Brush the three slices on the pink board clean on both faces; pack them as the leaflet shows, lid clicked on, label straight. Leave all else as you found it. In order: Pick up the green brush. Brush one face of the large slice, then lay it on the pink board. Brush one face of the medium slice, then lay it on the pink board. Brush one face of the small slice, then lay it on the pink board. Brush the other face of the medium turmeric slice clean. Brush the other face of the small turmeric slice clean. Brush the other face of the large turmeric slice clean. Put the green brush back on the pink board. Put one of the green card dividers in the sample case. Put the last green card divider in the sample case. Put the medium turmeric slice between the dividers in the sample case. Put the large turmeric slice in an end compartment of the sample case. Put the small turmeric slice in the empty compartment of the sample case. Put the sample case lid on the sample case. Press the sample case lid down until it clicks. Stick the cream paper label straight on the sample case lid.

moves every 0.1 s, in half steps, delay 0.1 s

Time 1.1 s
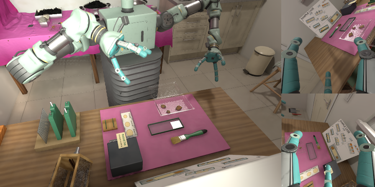C542 R498578380583544464459503409142t500418647i571541647m429541647e392589385 L597631444475532409404506529142t500582647i571459647m429459647e611569554

R498498501 L498498501
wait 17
R496498500498500501500t500501500i499500500m501500500 L497496499t500499500i499501500m501501500
R496506493493498507500t500509500i492496500m508496500 L494492487506494506500t500491500i492505500m508505500
R493516485485498514500t500512500i490494500m510494500 L490488473510490513500t500488500i490506500m510506500
R494522478482496516500t500511500i491494500m509494500 L487484463513486518500t500489500i490506500m510506500
R492522476480496517500t500508499i491495499m509495499 L487486463513484518500t500492500i491505500m510505500
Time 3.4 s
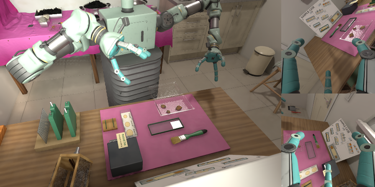C542 R498580378581546463460496408128t500428647i562536647m438536647e391588386 L596630442476535409403501525128t500572647i563464647m437464647e612571554

R494522478480494517500t500506500i491495500m509495500 L486486466513484518500t500494500i490505500m510505500
R492522479481494519500t500505500i491495500m509495500 L483486466513484518500t500495500i490505500m510505500
R492524476480494522500t500506500i490494500m510494500 L485484460514484519500t500495500i490505500m509506500
R492528472479494523500t500507500i490494500m510494500 L483482454515482521500t500493500i490506500m510506500
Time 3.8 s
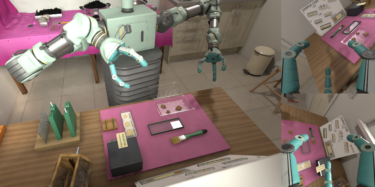C542 R497585374577550460465481408108t500435647i552530647m448530647e390588386 L594628435481540410402488516107t500564647i552470647m448470647e613582553

R492532468475492527500t500508500i490494500m510494500 L485480448518476522500t500492500i490506500m510506500
R490536464472492531500t500508500i490494499m510494499 L483478442520472525500t500492499i490506499m510506499
R489538462472490534500t500508500i490494495m510494495 L483474438520470528500t500492500i490506495m510506495
R489540462472490534500t500508500i490494492m510494492 L482474436518468529500t500492500i490506491m510506491
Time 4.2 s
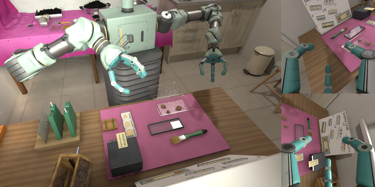C542 R495591368570556455474462411083t500445647i541523646m459523646e390586386 L592625426487547413404473500083t500555647i540476646m460477646e619589543

R490542461472488534500t500508500i489493487m511493487 L480476437517468527500t500491500i489507487m511506487
R490540461473486536500t500511496i496498494m504498494 L479478435517466527500t500489496i496503494m504502494
R490540461475486536500t500512492i496498494m504498494 L479478435517466527500t500488492i496502494m504502494
R490540461475486536500t500512489i498499497m502499497 L479476435517464527500t500488489i498501497
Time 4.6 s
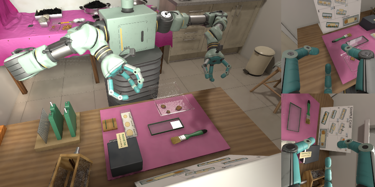C542 R494599360561561450491443418059t500456645i530517636m470517636e391585385 L589622414495554416412458478058t500544645i529483635m471483635e623593524

R490542461476486538500t500510490i499499499m501499499 L480476437516464526500t500489491i499501499m501501499
R490542461476484538500t500511496i491495495m509495495 L480478437516464526500t500489497i491505495m509505495e501494380
R490540461479484539500t500499501i499500499m501500499 L482478436513464525500t500501501i500500499m500500499e495486381
R490538461479484539500t500500498 L479476435513462525500t500501498
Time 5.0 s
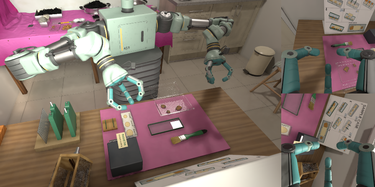C542 R492607353551567446512432427042t500470635i525514632m475514632e394583384 L586619403503562422427448456042t500530636i525486632m475486632e624593503

R491536466483486534500t500496500 L478480438512462523500t500504499
R492526472485488528500t500501497 L480474437512462523500t500499496i502499501m498499501
R494516483490492518500 L482478445508466521500
L485482453506470517500
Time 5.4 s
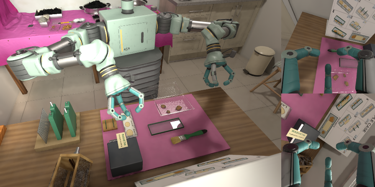C542 R491613347543570443532429437047t500467634i527516632m473516632e396583383 L584615391510568428447442438047t500533634i527484632m473484632e621590484

L489488471504480510500
hold
hold
L499498503
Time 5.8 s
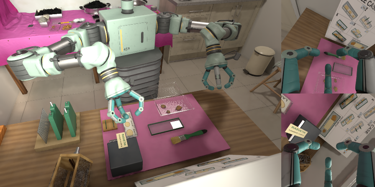C542 R490614346542570442534429438046t500468633i527516632m473516632e396583383 L582614386514571431459441431047t500532633i527484632m473484632e619588478

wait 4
R499496503 L499496503
hold
hold
L499496503 B499501498
B496507487
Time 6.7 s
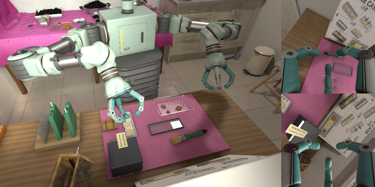C542 R490614346542570443534429438046t500468633i527516632m473516632e396583383 L582614386514571431458441431047t500532633i527484632m473484632e619588478

B491517470
B487528452
B483536439
B481540433
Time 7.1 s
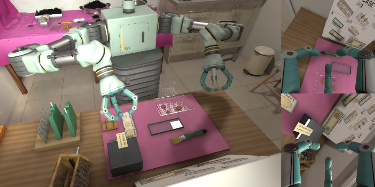C542 R481614352536570439528429435047t500468633i527516632m473516632e391582401 L576613383508571430452441435047t500532633i527484632m473484632e623588471

B481539433
B484534441
B488526455
R495502496 B493515474
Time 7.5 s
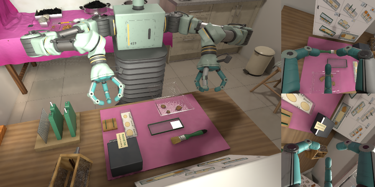C542 R468613367525570433516429431047t500468633i527516632m473516632e387583429 L567613381495570429442441445047t500532633i527484632m473484632e626588458

hold
hold
hold
hold
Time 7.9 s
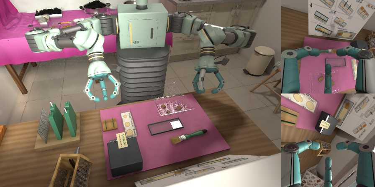C542 R465614368523571433514429431047t500468633i527516632m473516632e386583431 L564614379493571430440441446047t500532633i527484632m473484632e627588457

hold
hold
hold
hold
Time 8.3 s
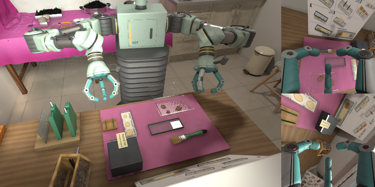C542 R465613369523570433514429431047t500468633i527516632m473516632e386583431 L565613380493571430440441446047t500532633i527484632m473484632e627588457

hold
hold
hold
hold
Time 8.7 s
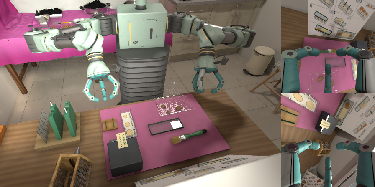C542 R465614368523570433514429431047t500468633i527516632m473516632e386583431 L565614380493571430440441446047t500532633i527484632m473484632e627588457

L496508498508494505500
L490518492515488509500
L485530483526480515500
L482536478529476517500
L478542476534472517500
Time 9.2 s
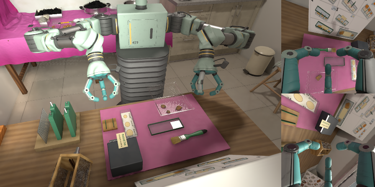C542 R465614368523570433514429431047t500468633i527516632m473516632e386583431 L563617378494577437448443436047t500532633i527484632m473484632e623589452

L478544476534470517500
L479544478533468515500
L479544478533468515500
L479544478533468512500
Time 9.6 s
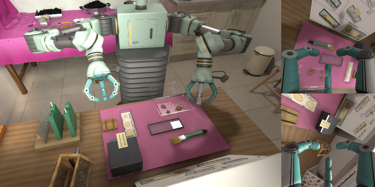C542 R465614368523570433514429431047t500468633i527516632m473516632e386583431 L560626374496588453467454418047t500532633i527484632m473484632e615590444

L479546478534468510500
L481546477533466508500
L481546477532466506500
L481546477531464504500
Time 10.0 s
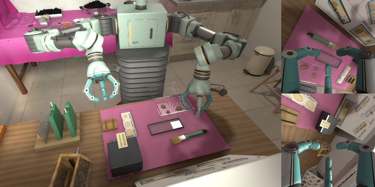C542 R465614368523570433514429431047t500468633i527516632m473516632e386583431 L556635370497596471487471405047t500532633i527484632m473484632e604592436

L481548477531466504500
L481552477532464502500
L482554478531466500500
L485556483525472499500
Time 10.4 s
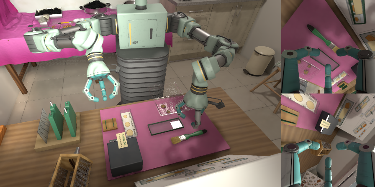C542 R465614368523570433514429431047t500468633i527516632m473516632e386582431 L553644366499599490509490401047t500532633i527484632m473484632e591593429

L489554490516480499500
L495538496
hold
hold
